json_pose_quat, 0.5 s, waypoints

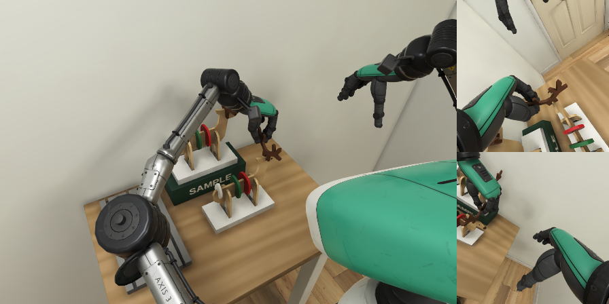R 453 -267 318, 0 0 -100, 100 0 0, 96, tips 15 -12 123, 21 106 124, 4 106 125, -13 107 122, -28 104 102. L 557 -71 215, 1 -4 -100, -9 100 -4, 2, tips 15 -38 124, 24 -55 126, 6 -55 125, -10 -42 57, -22 -41 52. Base. Camera 51 272 730, 65 -32 -68, -43 -90 2
{"right": {"position": [0.453, -0.267, 0.318], "rotation": [0.000, -0.707, -0.707, 0.000], "gripper": 0.096, "thumb": [0.015, -0.012, 0.123], "index": [0.021, 0.106, 0.124], "middle": [0.004, 0.106, 0.125], "ring": [-0.013, 0.107, 0.122], "little": [-0.028, 0.104, 0.102]}, "left": {"position": [0.557, -0.071, 0.215], "rotation": [0.006, -0.043, 0.999, -0.022], "gripper": 0.002, "thumb": [0.015, -0.038, 0.124], "index": [0.024, -0.055, 0.126], "middle": [0.006, -0.055, 0.125], "ring": [-0.010, -0.042, 0.057], "little": [-0.022, -0.041, 0.052]}, "base": [0.000, 0.000, 0.000]}

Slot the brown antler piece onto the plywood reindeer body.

{"right": {"position": [0.453, -0.266, 0.318]}, "left": {"position": [0.556, -0.070, 0.202], "gripper": 0.000, "thumb": [0.017, -0.046, 0.122], "index": [0.023, -0.051, 0.124], "middle": [0.006, -0.052, 0.124], "little": [-0.021, -0.041, 0.053]}}
